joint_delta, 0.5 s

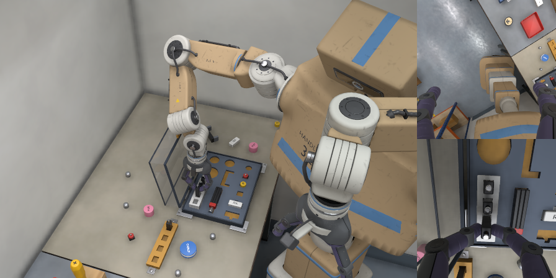R joints 63 80 -110 125 -51 -30 5, 172 -418 74, 0 -1 -100, -52 85 -1, 8, tips 0 -13 145, 0 11 146. L joints 160 -8 -146 70 -63 84 -118, 378 143 581, 2 0 -100, 0 -100 0, 126, tips 0 75 146, 0 -74 147. Torso joints 627. Base. Camera 766 337 1275, -46 -53 -71, -75 66 -1

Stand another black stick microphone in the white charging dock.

R490493496490516496492492t500518491i500474486 B500500500
